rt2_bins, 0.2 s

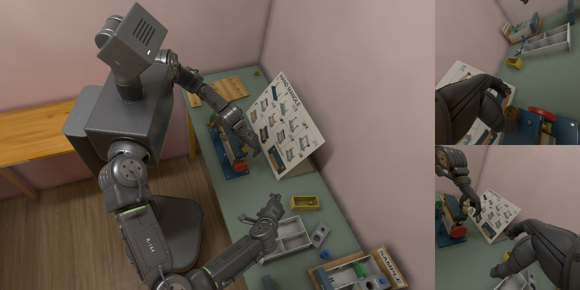R 481 -117 1094, -10 42 -90, 56 78 29, 67, tips 13 0 105, 20 79 106, 5 79 106, -8 34 55, -18 33 50. L 412 144 1023, 0 0 -100, -96 28 0, 49, tips 4 -7 103, 20 -68 105, 5 -68 105, -8 -34 56, -17 -33 50. Base. Camera 324 -517 2050, -3 55 -83, 99 11 3

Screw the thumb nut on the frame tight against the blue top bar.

0 128 128 128 128 128 128 43 128 128 128 128 128 128 128 128 128 128 128 128 128 128 128 122 132 129 128 128 128 178 131 127 128 128 128 128 128 128 128 128 128 128 128 128 128 128 128 128
